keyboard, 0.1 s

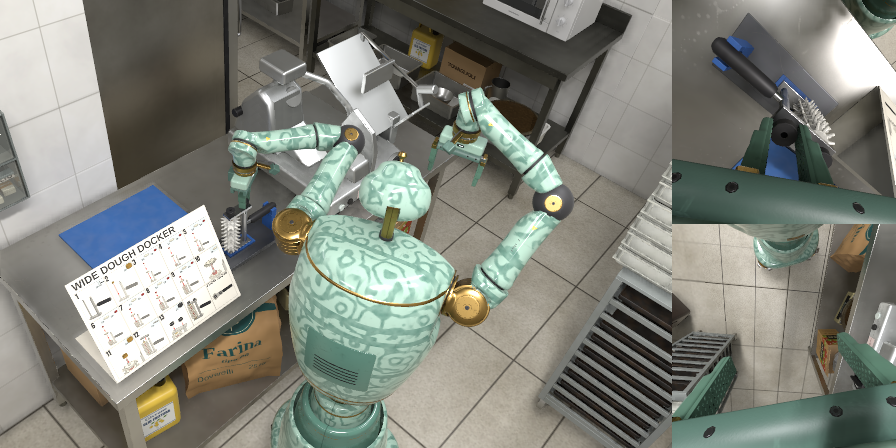R 417 1039 1256, 0 100 0, -91 0 41, 110. L -133 1304 1368, 0 100 1, -22 0 -98, 26. Base. Camera 1498, 8 71 70, 99 -11 0

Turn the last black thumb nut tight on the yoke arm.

L> e11 x11
